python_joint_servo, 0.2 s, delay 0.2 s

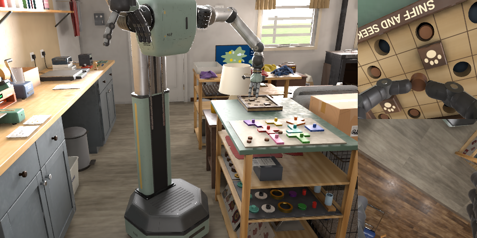R joints -6 139 1 98 -73 47 19, 429 -505 1295, 0 0 -100, 0 100 0, 126, tips 0 -75 145, 23 74 147, 0 74 147, -23 74 147. L joints 70 104 -117 94 -42 9 15, 217 622 849, 6 -13 -99, -41 90 -14, 15, tips 0 18 129, 23 -91 138, 0 -14 131, -23 -91 138. Torso joints 839. Base. Camera 1276 -1068 1365, -69 64 -33, 69 73 -2
right.servo_j([-0.107, 2.433, 0.021, 1.711, -1.275, 0.827, 0.328])
right.gripper.move(0.126)
right.move_thumb(0.000, -0.075, 0.145)
right.move_index(0.023, 0.074, 0.147)
right.move_middle(0.000, 0.074, 0.147)
right.move_ring(-0.023, 0.074, 0.147)
left.servo_j([1.221, 1.809, -2.034, 1.649, -0.725, 0.158, 0.257])
left.gripper.move(0.015)
left.move_thumb(0.000, 0.018, 0.129)
left.move_index(0.023, -0.091, 0.138)
left.move_middle(0.000, -0.014, 0.131)
left.move_ring(-0.023, -0.091, 0.138)
torso.move(0.839)
base.move(0.000, 0.000, 0.000)

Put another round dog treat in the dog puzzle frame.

right.servo_j([-0.107, 2.433, 0.021, 1.710, -1.275, 0.827, 0.328])
left.servo_j([1.170, 1.762, -2.114, 1.453, -0.614, 0.301, 0.184])
left.gripper.move(0.000)
left.move_thumb(0.000, 0.017, 0.128)
left.move_middle(0.000, -0.012, 0.130)
